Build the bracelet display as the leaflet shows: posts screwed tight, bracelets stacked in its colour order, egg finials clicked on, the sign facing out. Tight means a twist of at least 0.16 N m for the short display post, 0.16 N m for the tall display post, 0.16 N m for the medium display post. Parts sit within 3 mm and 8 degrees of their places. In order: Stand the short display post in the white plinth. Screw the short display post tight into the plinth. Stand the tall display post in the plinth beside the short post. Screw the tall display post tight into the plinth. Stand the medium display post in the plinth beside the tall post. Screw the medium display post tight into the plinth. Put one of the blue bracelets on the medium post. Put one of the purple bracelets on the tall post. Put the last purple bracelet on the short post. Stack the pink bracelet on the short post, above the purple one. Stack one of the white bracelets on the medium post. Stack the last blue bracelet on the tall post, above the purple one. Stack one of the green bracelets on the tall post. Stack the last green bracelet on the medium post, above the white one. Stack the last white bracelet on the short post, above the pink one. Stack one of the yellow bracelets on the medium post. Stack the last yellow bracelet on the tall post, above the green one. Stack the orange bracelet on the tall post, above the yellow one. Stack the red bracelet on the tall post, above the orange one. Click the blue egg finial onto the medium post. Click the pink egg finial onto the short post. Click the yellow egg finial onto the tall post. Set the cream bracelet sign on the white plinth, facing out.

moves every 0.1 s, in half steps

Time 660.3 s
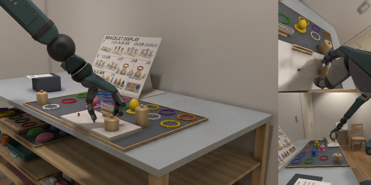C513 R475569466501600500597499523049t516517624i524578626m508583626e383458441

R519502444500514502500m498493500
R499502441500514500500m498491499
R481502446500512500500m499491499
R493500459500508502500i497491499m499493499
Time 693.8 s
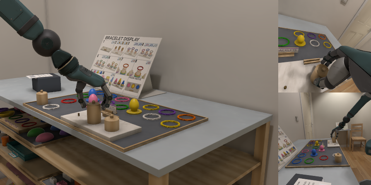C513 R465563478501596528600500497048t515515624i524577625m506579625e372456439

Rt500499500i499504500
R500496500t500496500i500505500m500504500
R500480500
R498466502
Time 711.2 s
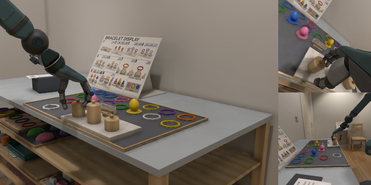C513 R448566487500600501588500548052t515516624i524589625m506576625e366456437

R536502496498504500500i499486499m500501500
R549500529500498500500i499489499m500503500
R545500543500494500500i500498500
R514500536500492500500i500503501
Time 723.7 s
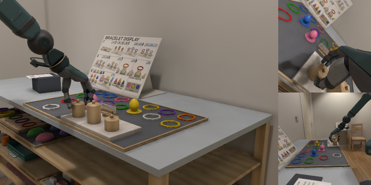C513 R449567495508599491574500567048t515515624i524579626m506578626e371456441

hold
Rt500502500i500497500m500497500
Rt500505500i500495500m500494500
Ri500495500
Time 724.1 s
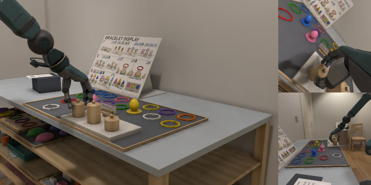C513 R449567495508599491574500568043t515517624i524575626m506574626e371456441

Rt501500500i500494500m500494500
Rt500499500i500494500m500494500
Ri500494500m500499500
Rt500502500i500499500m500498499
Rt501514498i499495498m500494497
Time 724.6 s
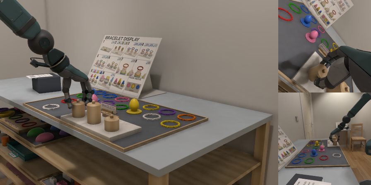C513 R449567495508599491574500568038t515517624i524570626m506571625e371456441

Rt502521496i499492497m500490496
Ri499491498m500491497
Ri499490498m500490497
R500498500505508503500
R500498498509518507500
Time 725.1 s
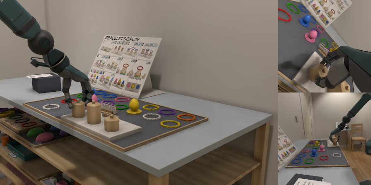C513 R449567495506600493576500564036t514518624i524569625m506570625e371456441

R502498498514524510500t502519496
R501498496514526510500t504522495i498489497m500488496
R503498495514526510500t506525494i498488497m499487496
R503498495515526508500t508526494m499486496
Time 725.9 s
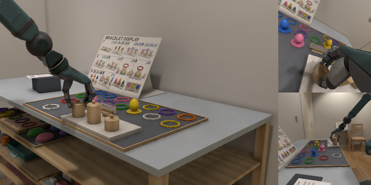C513 R449567495495599516595500532035t507519623i525568625m507571626e370456440

R502500489517528505500t517526494i497488497
R502502488519526505500
R502502488513520504500
Rt503524493m499484494
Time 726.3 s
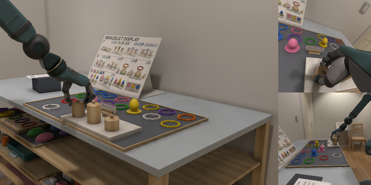C513 R449567496495596527598500518033t520521624i524567625m507572626e369456440

hold
R500500490500502500500
Rt500523494i498490497
Rt500521495i498491497m499485495
Rt500510498i499496499m500493498
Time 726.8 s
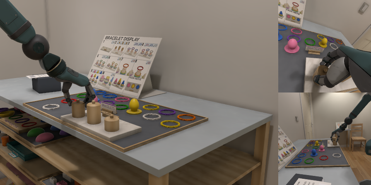C513 R449566496495596528598499518033t520521624i524567625m507572626e369456440

Rt500499500i500501500m500501500
Rt500498500i500503500m500502500
Rt500496500i500504500m499504500
Rt497494500i499509500m500507500
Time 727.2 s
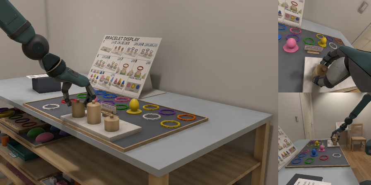C513 R449567494495596528599500517041t521517624i525572625m506575626e369456439

Rt495494500i499509500m500505500
Rt496498500
Rt497500500
R500486500t499497500i500504500m500504499
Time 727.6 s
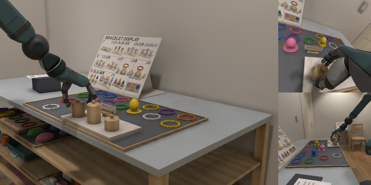C513 R449566494495596527599500517051t516514624i524580625m507579626e369456439

R500468500t499497500i500503500
R500466502493492497500
R500476502485480494500
R500486502481474493500
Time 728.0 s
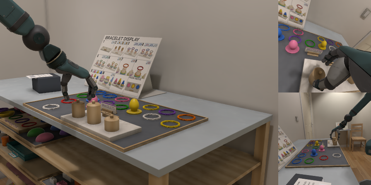C513 R450560494496598520596499527057t515511624i524583625m507583625e365456437

R501488504481472493500
R499488504481472493500
R499488504481472493500
R498490502483476495500
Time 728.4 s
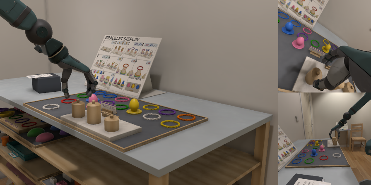C513 R449558494498600505589499546057t515511624i524583625m507583625e365456437

R498492502487480496500
R500494502491488497500
R500498502496494499500
hold
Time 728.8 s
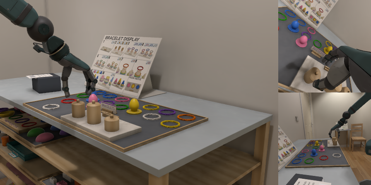C513 R450557494500600500584500554057t515511624i524583625m507583625e365456437

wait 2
Rt500499500i500502500m500498500
Rt500493501i498509501m499485493
Rt500485500i495516500m498468477
Rt500481499i494516499m499466460
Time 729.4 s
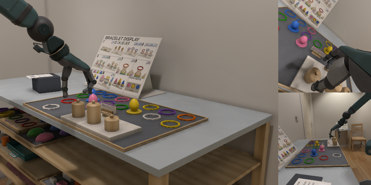C513 R450557495500600500585500553061t515501625i520595626m504558610e365456437

Rt500484498i494514497m501477459
Rm501491477
hold
Ri499501500m500500495
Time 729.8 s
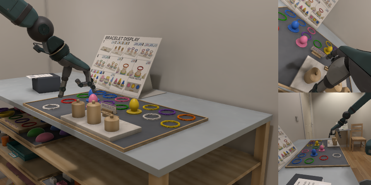C513 R450557495500600500585500553071t515488623i516606624m506543578e365456437

hold
hold
R502492514500496500500t500502501i500497501
R507486529498490498500t500511501i500488502
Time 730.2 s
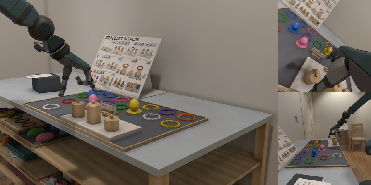C513 R450556497500600499583500555070t515489623i515604624m506544574e365456437

R509488545497486496500
R511494557497482496500t500513501i500487497
R514496563495480495500i500489491
R514498565495480495500i500487484
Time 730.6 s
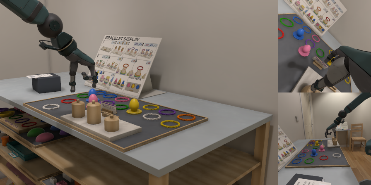C513 R453555508504600496575500566045t515504626i516585620m506544574e371456442

R512500565497482494500t500501497i501489485
R510502565497482494500t500504493i501490491
R510504565497482494500t500509486i501490497
R512506565497484496500t500511484i501488500
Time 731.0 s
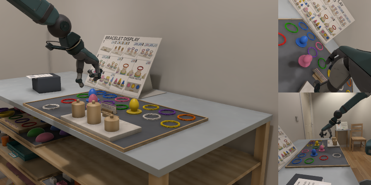C513 R456555522508599494565499576031t516511616i517571608m506544574e378458449

R512506565497484494500t500510487i501489500
R512506563497484494500t501510494i501495500
R510508563497484494500t501510498i500496500
R510510563497484494500t501511500i500498500
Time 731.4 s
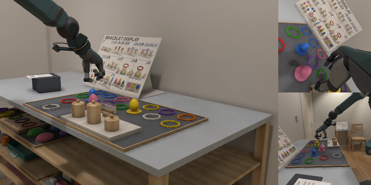C513 R459557535512599492556500583014t517524607i518563608m506543574e385461457

R512512563497484494500t501508500
R512514563497486494500t500499499i500497499
R512516563499486494500t501504497i502491496m500500498
R512518561499486494500t500502500i500500499m500500501
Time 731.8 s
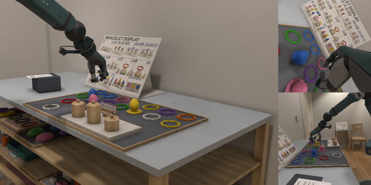C513 R462560549517598492546499589006t517529605i519558606m506543573e391466466

R511520559497486494500i500502501
R511522559497486494500t500500501i499502501m500500501
R511526557499488494500t500501500i499502501
R511528555499488494500
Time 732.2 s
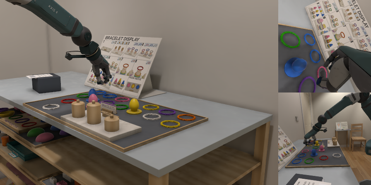C513 R465565561522597491537500593006t517531606i518561608m506543574e396473475

R508534551499488494500
R510540547499490496500
R508544535499492496500
R504544526
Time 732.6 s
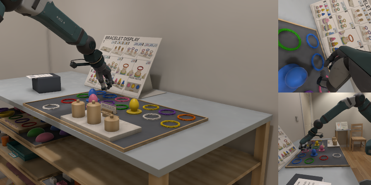C513 R467574570525596491531501595006t517532606i518562608m506543574e400481484

R500536514
R499524506500498498500
R500512500
hold
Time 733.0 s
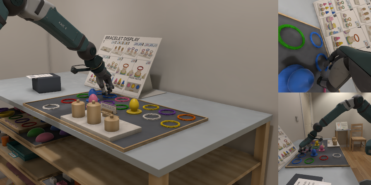C513 R467579572526596491530501595006t517532606i518562608m506543574e402484486

R500500500
hold
R500502500
R500510500
R500520500
R500522500
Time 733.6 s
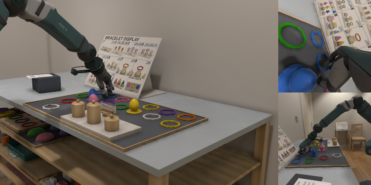C513 R467581572526596492530500595006t517532606i518562608m506543574e402485487

R500518500
R500510500
hold
R498504498500500500500
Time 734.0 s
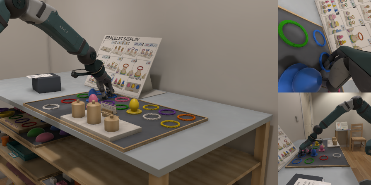C513 R467583572526596492530500595005t517532606i518562607m506543574e403486488

hold
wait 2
R500502498t500505500i500496501
hold
Ri500495500
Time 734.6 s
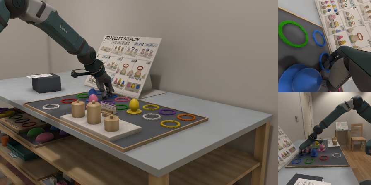C513 R467582572526596492530500595002t517535606i518561608m506543574e403485487

Ri501494500
hold
Rt500501500i500495500
Rt500496500i500495500
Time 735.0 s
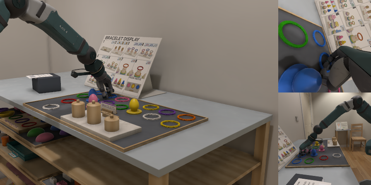C513 R467582572526596492530500595000t517537606i519556608m506543574e403485487

Rt500498500i500499500
R500504498t501501499i501497498m500501499
Rt501504499i501497498m500500497
Rm500500497
Rt500503499m500500497
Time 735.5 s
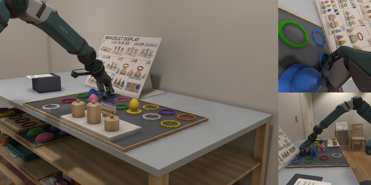C513 R467583572526596492530500595000t518536606i519554607m506543571e403486487

R500502498i500497499m500500497
R500494498m500500497
R500486498m500500497
R500478500m500500497
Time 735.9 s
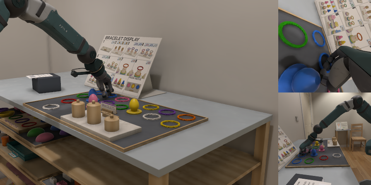C513 R467581572526596492530500595000t518536606i519554608m506543568e402485487

R500472498t500502499m500501498
R499464494m500501500
R496456486m500500501
R491450469498502502500m500500502
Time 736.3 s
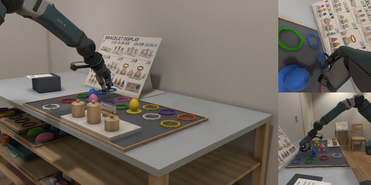C513 R467574571526596492530500595000t518536606i519554608m506544566e400481484

R488446449496504503500
R483448430496504501500
R478454414496504501500
R477462406494506503500
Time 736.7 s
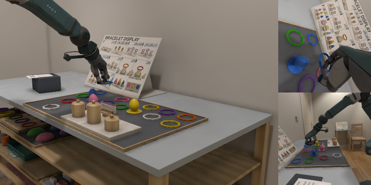C513 R463563556525596489532502595000t518536606i519554608m506544567e394470473

R476470402494508503500t500503499
R478476400494508503500i501496498m500500499
R478478398494508503500m500500498
R478482398492508503500t501504498
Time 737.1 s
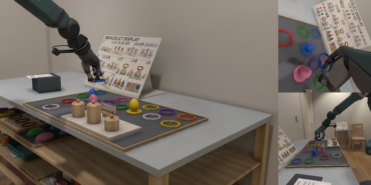C513 R458557535523596485538505592000t517536607i519554608m506544567e385462459

R478488398492510503500m500500498
R477490396495512505500
R477492396495512505500
R477496396494512503500
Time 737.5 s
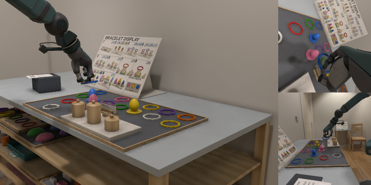C513 R452555514520596480545509589000t517536607i519553608m506544565e375457446

R479500396494514503500
R481504404495514505500
R485510415495514505500
R490514435496510503500
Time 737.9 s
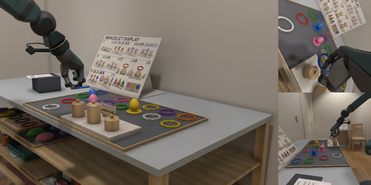C513 R447556494515596476553513584000t517536607i519553608m506544565e365456437

R495516458496506501500
R500510478i500497499
Rt500503498i500498499m500500501
Rm500500502
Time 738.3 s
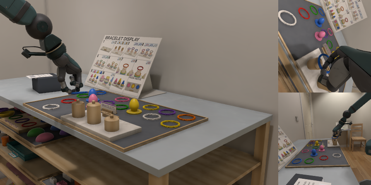C513 R446558488514595474555514582000t517536607i519554608m506544565e363456436

hold
R500502500500502502500m500500502
R498504500501510508500
R498504502502516514500
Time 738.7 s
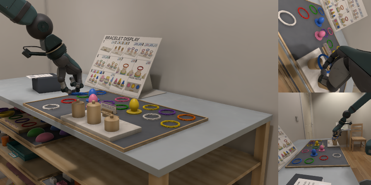C513 R446558488511596474557516580000t517536606i519554608m506544567e364456436

R499506504503520516500
R499508504503520516500
R498506502502520514500
R498508502502520514500
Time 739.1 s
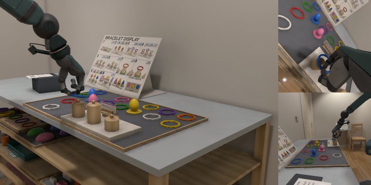C513 R445560489496597475566521572000t517536606i519554608m506544567e367456439

R498512500501514508500
R498516500
R498512500500500500500
R500508500t501502499
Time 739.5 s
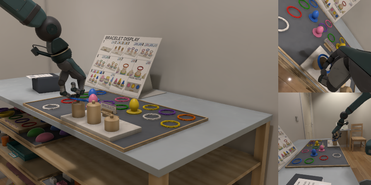C513 R445562489491597476570523568000t517536606i519554608m506544567e370456440

Rt500501500i500499500
Rt500499500i500501500
Rt500496500i500503500
Rt500494501i499506500
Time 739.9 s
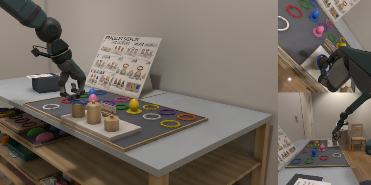C513 R445563489491597476570524568000t517535606i519555608m506544567e370456440

Rt500497500i499507500m500500502
Rm500499504
hold
Rm500499503
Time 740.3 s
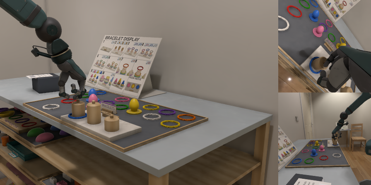C513 R445563489491597476570524568005t517532606i518562608m506543571e370456440

Rm500500502
Rm500500502
hold
Rm500501502
R500498500
R500486500
R501474504
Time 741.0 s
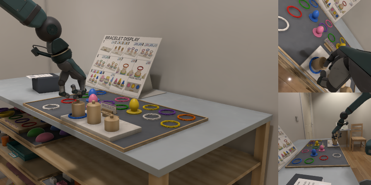C513 R445562489491597476570523568005t517532606i518562608m506544574e369456440

R508476523501494496500
R517482546501486494500
R528494573500478490500
R535502592502474488500
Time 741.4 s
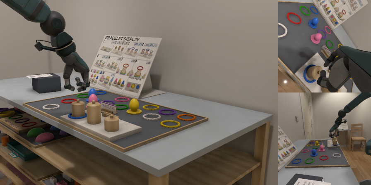C513 R449558498497597476564520575005t517532606i518562608m506544574e372457442

R536508600504474485500
R536514600504476485500
R534518600506478485500
R534520600506478485500
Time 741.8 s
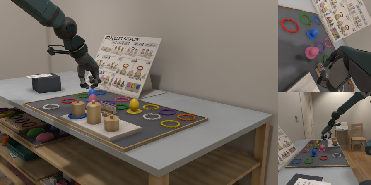C513 R457561520511597479550512585005t517532606i518562608m506544574e383460454

R534522598506478485500
R536528598506480485500
R535534596506482485500
R533538594506482485500
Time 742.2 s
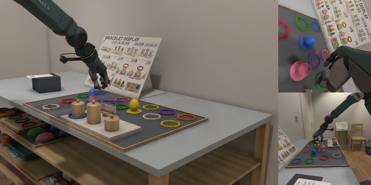C513 R466566540524596484538505592005t517532606i518562608m506544574e393467467

R527544583504484487500
R523550567504488489500
R515546542
R507536521503496495500
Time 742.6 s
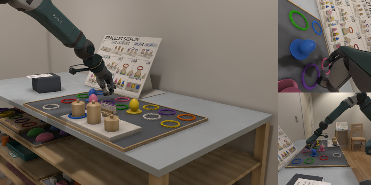C513 R471576555532594489530501595005t517532606i518562608m506544574e400476477

R501520508
R498508502
hold
hold
